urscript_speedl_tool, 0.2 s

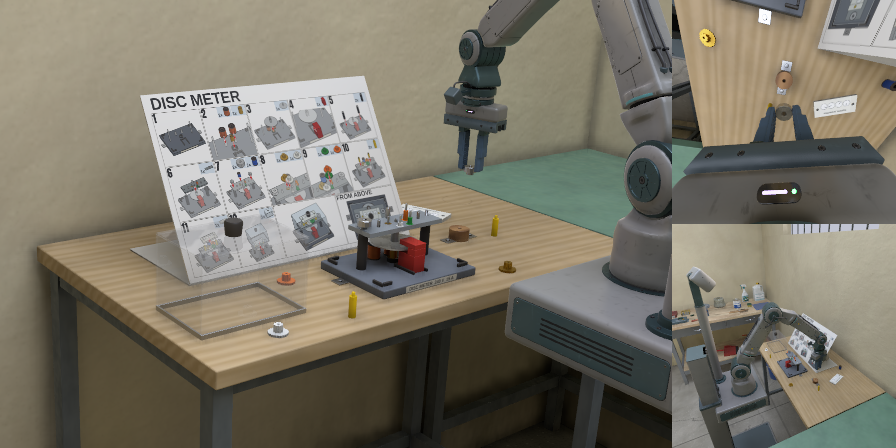R 287 481 1891, 0 100 1, -82 0 57, 24. Base. Camera 631, 2 31 95, 100 -5 0

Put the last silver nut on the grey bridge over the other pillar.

speedl(in_tool([0.171, 0.003, -0.032, -0.01, 0.00, -1.37]), a=5)
rq_move(208)
set_base([0.000, 0.000, 0.00])
